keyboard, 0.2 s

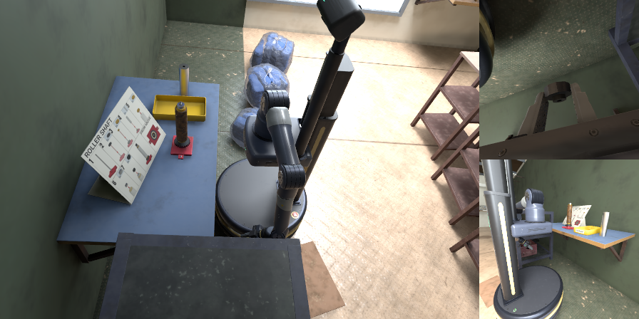R 184 1517 733, -69 71 13, -17 1 -98, 35. Base. Camera 1938, 9 77 64, 99 -11 0

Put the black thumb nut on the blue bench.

> d1 r29 k1 l3 x34
